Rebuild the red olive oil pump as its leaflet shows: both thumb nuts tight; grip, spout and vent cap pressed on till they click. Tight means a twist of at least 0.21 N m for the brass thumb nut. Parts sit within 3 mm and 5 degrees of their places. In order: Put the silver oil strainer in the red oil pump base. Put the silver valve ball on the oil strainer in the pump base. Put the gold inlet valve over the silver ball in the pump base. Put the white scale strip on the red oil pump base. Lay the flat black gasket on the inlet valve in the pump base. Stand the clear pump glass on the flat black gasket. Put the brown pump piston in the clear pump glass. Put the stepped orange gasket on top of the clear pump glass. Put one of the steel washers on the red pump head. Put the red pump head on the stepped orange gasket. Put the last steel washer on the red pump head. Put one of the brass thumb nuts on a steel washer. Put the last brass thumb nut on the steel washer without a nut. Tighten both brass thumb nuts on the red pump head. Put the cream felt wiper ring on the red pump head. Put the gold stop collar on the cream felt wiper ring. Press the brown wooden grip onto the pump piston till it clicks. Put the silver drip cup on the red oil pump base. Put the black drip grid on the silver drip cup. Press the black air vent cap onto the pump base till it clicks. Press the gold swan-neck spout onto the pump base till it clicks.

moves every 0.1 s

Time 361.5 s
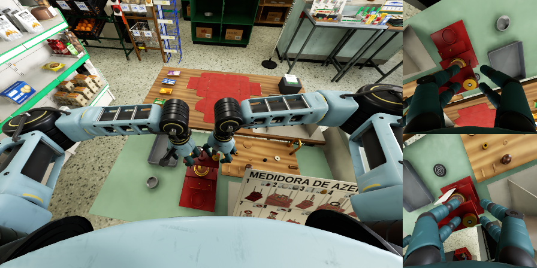C557 R518617303500600500586500449034t518475631i519525631m481526631r481475631e593552296 L486616299500600500414500551034t519525631i519475631m481475631r481525631e410564291

L500509499
L500504499
hold
hold
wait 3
R499500499t500512500i500489500m500488500r500511500 L500500499500499500500t500487500i500512500m500512500r500488500
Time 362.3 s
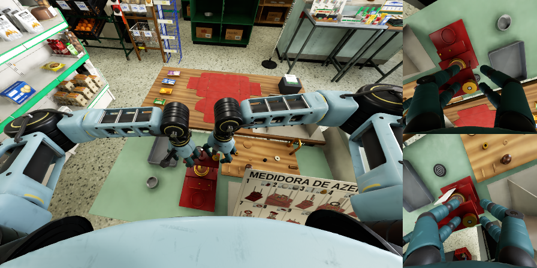C557 R518617303500600500586500449034t518475631i519525631m481526631r481475631e593552296 L486618299500600500414500551034t519525631i519475631m481475631r481525631e410565291

R500500499500503500500 L499500499500502500500
R502499497500521500500t500511500i500488500m500488500r500511500 L497500501500521500500t500491500i500509500m500509500r500491500
R505499494500543500500t500500499i500498499m500496498r500503499 L495500504500543500500t500498498i500506497m500508497r500492497
R506500492500558500500t500504497i500490495m500486494r500513494 L494500506500558500500t500494495i500513493m500519492r500482492
R505500491500563500500t500511493i500481489m500476487r500524488e506503496 L495500508500562500500t500490494i500519490m500525488r500476488e496488501
